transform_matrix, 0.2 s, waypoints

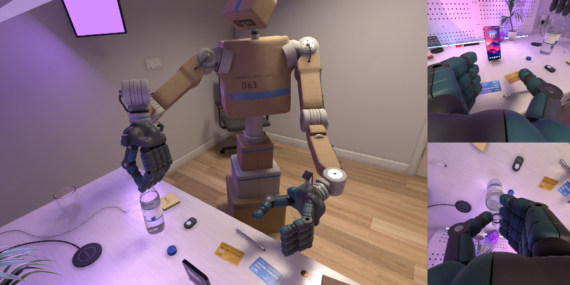R 567 -486 238, 24 -4 -97, 40 91 6, 14, tips 0 -28 180, 43 12 184, 14 12 184, -14 12 184, -43 12 184. L 701 -120 114, 42 -89 -17, -91 -43 0, 92, tips 0 60 180, 43 -57 184, 14 -57 184, -14 -57 184, -43 -57 184. Camera 1176 -300 639, -90 5 -44, 9 99 -8
right matrix: -0.885 0.400 0.239 0.567 0.402 0.915 -0.044 -0.486 -0.236 0.057 -0.970 0.238; gripper: 0.014; thumb: 0.000 -0.028 0.180; index: 0.043 0.012 0.184; middle: 0.014 0.012 0.184; ring: -0.014 0.012 0.184; little: -0.043 0.012 0.184
left matrix: 0.073 -0.905 0.419 0.701 -0.154 -0.425 -0.892 -0.120 0.985 0.000 -0.170 0.114; gripper: 0.092; thumb: 0.000 0.060 0.180; index: 0.043 -0.057 0.184; middle: 0.014 -0.057 0.184; ring: -0.014 -0.057 0.184; little: -0.043 -0.057 0.184

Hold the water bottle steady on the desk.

right matrix: -0.909 0.334 0.248 0.597 0.338 0.941 -0.028 -0.455 -0.242 0.058 -0.968 0.247; gripper: 0.000; thumb: 0.000 -0.004 0.171; index: 0.043 0.001 0.180; middle: 0.014 0.001 0.180; ring: -0.014 0.001 0.179; little: -0.043 0.001 0.180
left matrix: 0.072 -0.906 0.418 0.701 -0.153 -0.424 -0.893 -0.120 0.986 0.001 -0.169 0.114; gripper: 0.093; thumb: 0.000 0.061 0.180; index: 0.043 -0.058 0.184; middle: 0.014 -0.058 0.184; ring: -0.014 -0.058 0.184; little: -0.043 -0.058 0.184
